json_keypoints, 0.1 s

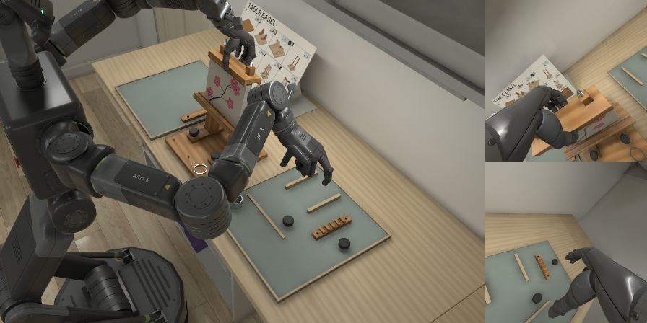R 500 -430 1091, 0 1 -100, 50 -87 0, 96, tips 15 -10 124, 24 104 125, 6 104 126, -10 40 66, -21 39 59. L 536 -45 1175, -22 0 -98, -98 -1 22, 51, tips 15 -13 124, 20 -78 125, 4 -79 126, -13 -79 121, -28 -74 109. Base. Camera -40 -1010 1887, 37 61 -70, 85 -53 0
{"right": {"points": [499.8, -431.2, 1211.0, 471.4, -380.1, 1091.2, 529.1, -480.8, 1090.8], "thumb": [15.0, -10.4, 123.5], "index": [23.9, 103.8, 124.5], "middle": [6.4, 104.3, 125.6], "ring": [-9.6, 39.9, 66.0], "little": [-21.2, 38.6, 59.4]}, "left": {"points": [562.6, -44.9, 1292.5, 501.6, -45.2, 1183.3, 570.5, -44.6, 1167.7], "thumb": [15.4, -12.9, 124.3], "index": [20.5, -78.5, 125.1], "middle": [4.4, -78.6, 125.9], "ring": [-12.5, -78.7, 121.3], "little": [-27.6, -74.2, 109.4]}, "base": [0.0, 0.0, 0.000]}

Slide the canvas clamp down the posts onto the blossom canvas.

{"right": {"points": [499.5, -431.4, 1210.9, 471.2, -380.6, 1091.1, 528.6, -480.9, 1090.7], "thumb": [15.0, -10.4, 123.9], "middle": [6.4, 103.8, 125.7], "ring": [-9.7, 39.9, 65.6], "little": [-21.3, 39.0, 58.6]}, "left": {"points": [561.2, -44.7, 1288.4, 507.3, -44.9, 1177.6, 562.1, -44.3, 1165.2], "thumb": [15.4, -34.6, 120.5], "index": [20.1, -67.4, 123.4], "middle": [3.9, -70.8, 123.7], "ring": [-12.2, -76.1, 121.5], "little": [-27.6, -74.1, 109.4]}, "base": [-0.2, 0.1, 0.000]}
